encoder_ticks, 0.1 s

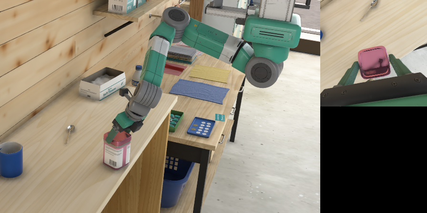R joints 9 108 -112 112 -105 82 -51, 445 250 118, 45 -21 -87, -42 -91 0, 81. Torso joints 406. Base. Camera 26 1631 919, 18 -89 -43, -97 -24 9
2149,3281,778,3317,853,2975,1469,81,406,0,0,2048

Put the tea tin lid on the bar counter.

2148,3281,778,3317,853,2976,1469,71,406,0,0,2048
